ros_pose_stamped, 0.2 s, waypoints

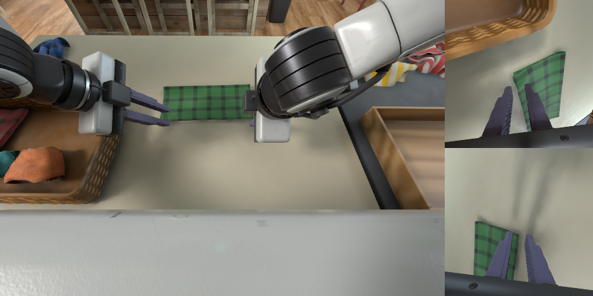R 418 -79 812, 52 0 -86, -86 0 -52, 23. L 419 143 812, 40 -42 -81, 90 0 44, 23. Base. Head 0 60. Camera 137 0 1145, 50 0 -87, 0 -100 0
right_pose: {position: {x: 0.4177, y: -0.0792, z: 0.8119}, orientation: {x: -0.680, y: 0.682, z: -0.190, w: 0.190}}
right_gripper: {position: 0.0229}
left_pose: {position: {x: 0.4185, y: 0.1428, z: 0.8122}, orientation: {x: 0.707, y: 0.638, z: 0.006, w: 0.304}}
left_gripper: {position: 0.0231}
base: {forward: 0.0000, left: 0.0000, turn_left: 0.000}
head: {pan: 0.000, tilt: 1.046}

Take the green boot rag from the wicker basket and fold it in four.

right_pose: {position: {x: 0.4093, y: -0.0822, z: 0.8222}, orientation: {x: -0.682, y: 0.690, z: -0.173, w: 0.172}}
right_gripper: {position: 0.0279}
left_pose: {position: {x: 0.4090, y: 0.1426, z: 0.8225}, orientation: {x: 0.721, y: 0.634, z: 0.001, w: 0.281}}
left_gripper: {position: 0.0281}
base: {forward: -0.0001, left: 0.0000, turn_left: 0.000}
